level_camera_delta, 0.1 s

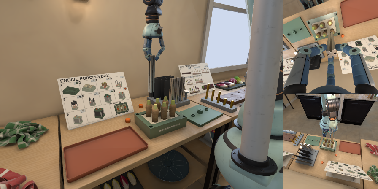R 51 59 702, 1 100 0, -96 1 27, 23, tips 0 -20 147, 17 11 147, -16 9 146. Base. Camera 449, 0 34 94, 100 0 0

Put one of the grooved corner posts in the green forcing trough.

R486518452499500500485t500516493i482486489m516491491 B500500500
